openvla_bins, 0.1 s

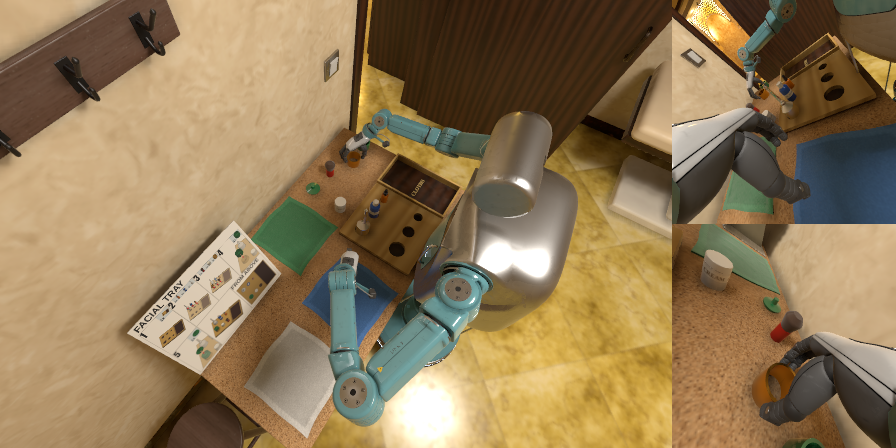R 78 -287 1489, -1 47 88, -98 17 -10, 60, tips 15 8 124, 21 84 125, 4 83 125. L 44 156 1116, -2 46 89, -15 88 -46, 70, tips 15 -4 125, 21 -89 126, 4 -90 125. Base. Camera 1223, 1 -46 -89

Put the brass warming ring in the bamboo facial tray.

128 128 128 128 128 128 106 128 130 128 128 123 128 128 126 128 128 128 128 128 128 128 187 128 128 128 128 128 128 128 128 128 128 128 128
